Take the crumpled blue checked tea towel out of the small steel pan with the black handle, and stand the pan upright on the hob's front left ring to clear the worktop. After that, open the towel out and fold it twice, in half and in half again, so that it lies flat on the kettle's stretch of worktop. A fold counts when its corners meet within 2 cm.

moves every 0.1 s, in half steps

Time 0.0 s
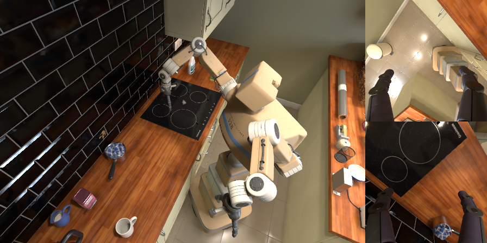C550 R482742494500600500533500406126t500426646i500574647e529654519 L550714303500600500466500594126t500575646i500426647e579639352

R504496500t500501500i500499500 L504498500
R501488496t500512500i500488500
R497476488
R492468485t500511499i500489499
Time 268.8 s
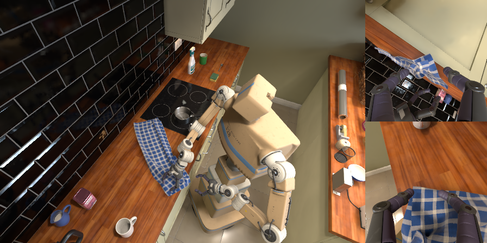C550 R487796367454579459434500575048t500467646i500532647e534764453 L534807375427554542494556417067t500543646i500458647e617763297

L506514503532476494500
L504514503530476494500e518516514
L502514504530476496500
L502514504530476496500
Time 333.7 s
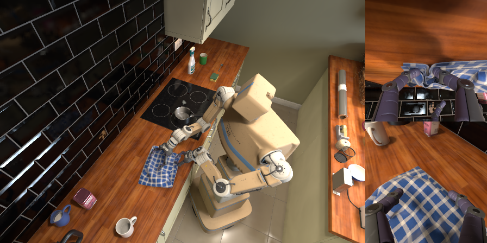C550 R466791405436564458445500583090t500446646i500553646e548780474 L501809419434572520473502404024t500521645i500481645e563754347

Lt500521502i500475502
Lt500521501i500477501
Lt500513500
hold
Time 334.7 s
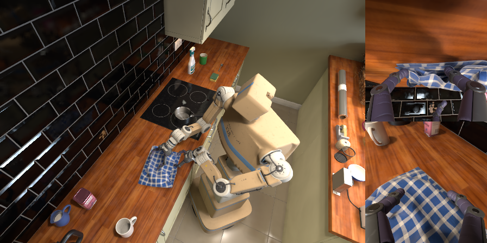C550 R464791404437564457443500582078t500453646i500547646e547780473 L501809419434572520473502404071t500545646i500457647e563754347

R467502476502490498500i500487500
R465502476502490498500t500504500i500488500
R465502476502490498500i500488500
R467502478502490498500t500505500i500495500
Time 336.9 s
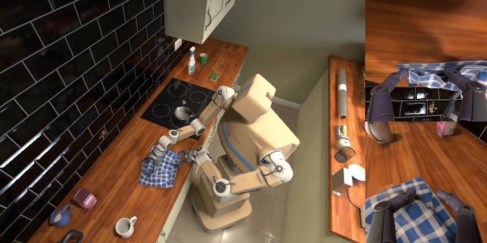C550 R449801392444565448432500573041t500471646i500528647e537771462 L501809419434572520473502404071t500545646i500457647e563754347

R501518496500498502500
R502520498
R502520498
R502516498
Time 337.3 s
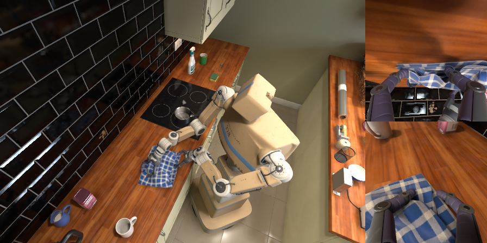C550 R449806392444564447431500572041t500471646i500528647e537771462 L501809419434572520473502404071t500545646i500457647e563754347

R504508498
R504500500
R504498500
hold
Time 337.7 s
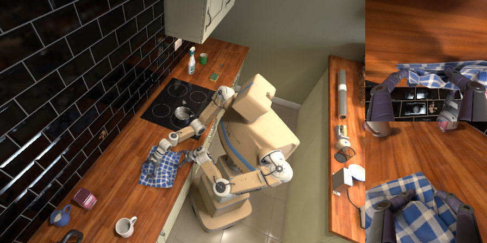C550 R449808391444564447431500572041t500471646i500528647e537771462 L501809419434572520473502404071t500545646i500457647e563754347

Rt500504500i500495500
hold
R502498500t500505500i500495500
Rt500504500i500495500
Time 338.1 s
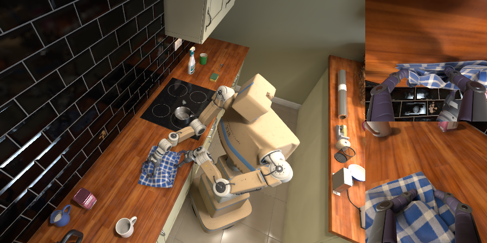C550 R449808391444564447431500572032t500475646i500524646e537771462 L501809419434572520473502404071t500545646i500457647e563754347

Rt500504500i500495500
Rt500504500i500495500
R504498500t500504500i500495500
Rt500504500i500495500
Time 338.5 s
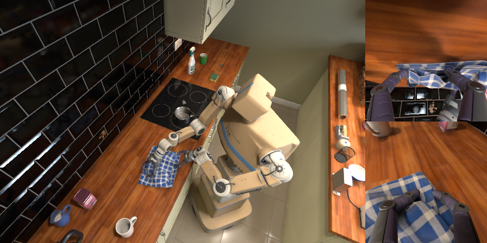C550 R449808391444564447431500572021t500480646i500518647e537771462 L501809419434572520473502404071t500545646i500457647e563754347

Rt500504500i500495500
Rt500504500i500495500
Rt500504500i500495500
Rt500504500i500495500
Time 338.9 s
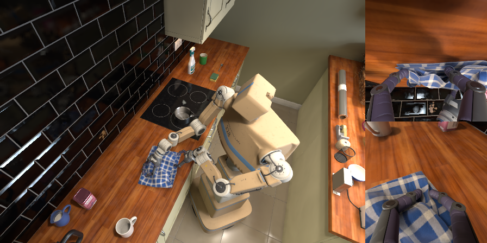C550 R449808391444564447431500572011t500485646i500513647e537771462 L501809419434572520473502404071t500545646i500457647e563754347

Rt500504500i500495500
Rt500504500i500495500
Rt500504500i500495500
Rt500504500i500495500
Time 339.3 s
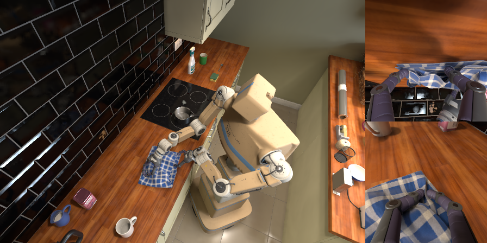C550 R449808391444564447431500572001t500490646i500508647e537771462 L501809419434572520473502404071t500545646i500457647e563754347

Rt500504500i500494500
Rt500505500i500494499
Rt500506500i500493499
Rt500505499i500497498
R502494498t500506497i500490496
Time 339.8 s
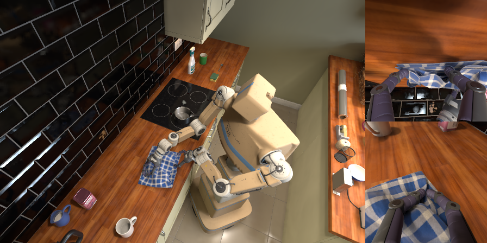C550 R449808391444564447431500572000t500491648i500508649e537771462 L501809419434572520473502404071t500545646i500457647e563754347

R499488492t500510495i500484493
R499484488
R499482488
R499484488
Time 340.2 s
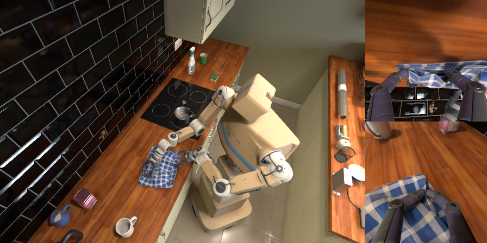C550 R448806390445564447431500572000t500491647i500507648e536770460 L501809419434572520473502404071t500545646i500457647e563754347

R499484488
R499486492
hold
R502496500
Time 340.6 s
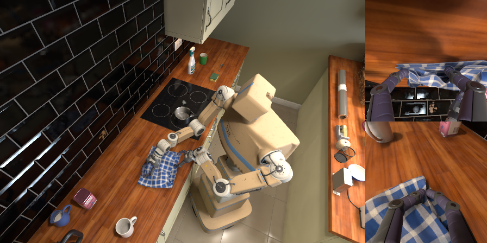C550 R447804388444564447431500572000t500491647i500507648e535768459 L501809419434572520473502404071t500545646i500457647e563754347

hold
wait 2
R499496494
R494496487
R492494483
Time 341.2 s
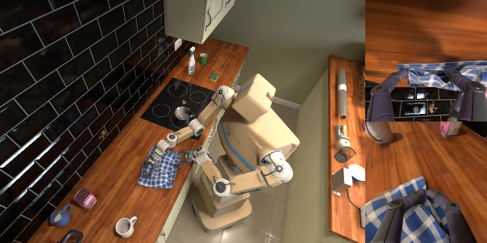C550 R446804386444564447431500572000t500491647i500507648e534767458 L501809419434572520473502404071t500545646i500457647e563754347

R492494485
R494494485
R492494485
R492494485
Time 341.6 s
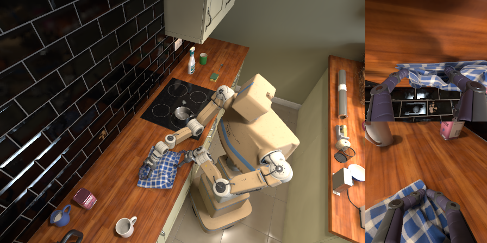C550 R444803383444564447431500572000t500491647i500507648e531763455 L501809419434572520473502404071t500545646i500457647e563754347

R492496485
R492494485
R494496485
R497494490
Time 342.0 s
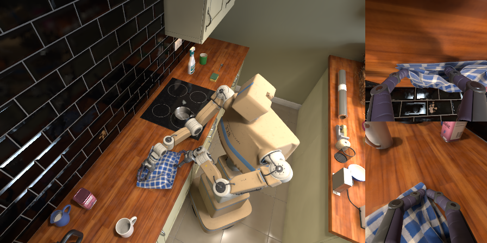C550 R442803380445564447431500572000t500491647i500507648e529759452 L501809419434572520473502404071t500545646i500457647e563754347

hold
hold
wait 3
R502502502
R500506504
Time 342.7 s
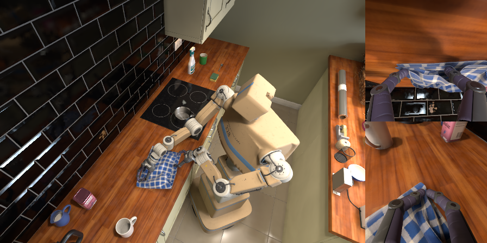C550 R441804380445564447431500572000t500491647i500507648e528758452 L501809419434572520473502404071t500545646i500457647e563754347

R501508506
R501508506
R500510504
R500508504
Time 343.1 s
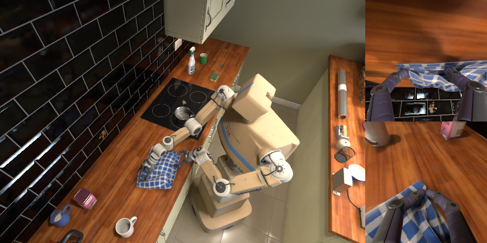C550 R441806381445564447431500572000t500491647i500507648e527757452 L501809419434572520473502404071t500545646i500457647e563754347

hold
R504498501
hold
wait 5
R506496501
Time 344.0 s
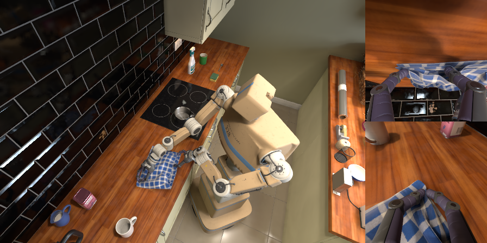C550 R441807381444564447431500572000t500491647i500507648e527757452 L501809419434572520473502404071t500545646i500457647e563754347

hold
R504496501
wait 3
Rt500504497i500492495
Rt500495499i500504498
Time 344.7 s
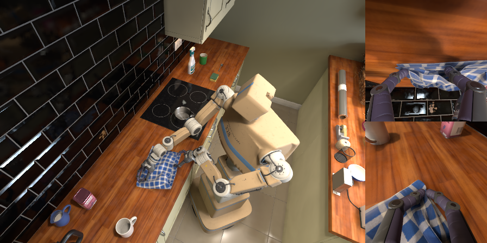C550 R441807381444564447431500572000t500491647i500507648e528757452 L501809419434572520473502404071t500545646i500457647e563754347

Rt500489499i500513498
Rt500487499i500515499
Rt500491500
Ri500506500
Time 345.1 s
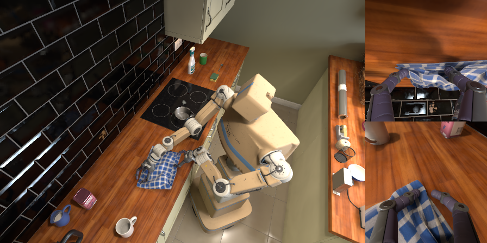C550 R441807381444564447431500572024t500479646i500519646e528757452 L501809419434572520473502404071t500545646i500457647e563754347

hold
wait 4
Rt500501500
R506488503t500486500i500513500
R509474505t500471499i500524500
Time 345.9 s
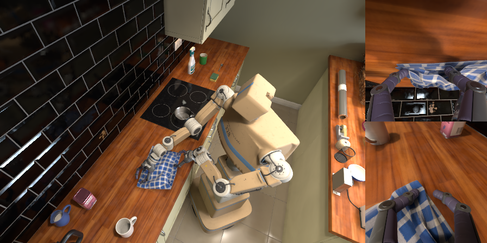C550 R441807381444564447431500572030t500476646i500523646e528758452 L501809419434572520473502404071t500545646i500457647e563754347

R511464505t500473499i500525500
R511458505t500485500
R511460509
R514462514500502500500
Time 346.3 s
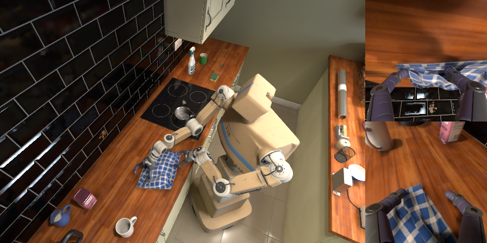C550 R442799383444564447431500572079t500451646i500547646e530761454 L501809419434572520473502404071t500545646i500457647e563754347

R519466524500504500500
R527470537500506500500
R532474546500506500500e524536531
R532478550500508500500
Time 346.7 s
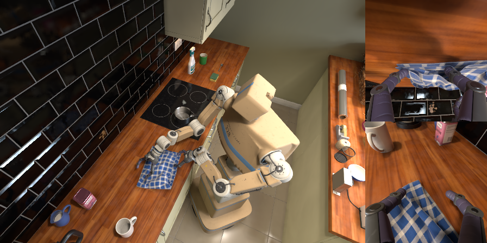C550 R447793390443564449434500575080t500451646i500548646e535768458 L501809419434572520473502404071t500545646i500457647e563754347

R533480552500508500500
R533482552500508500500
R532482548500508500500
R534480550500508500500
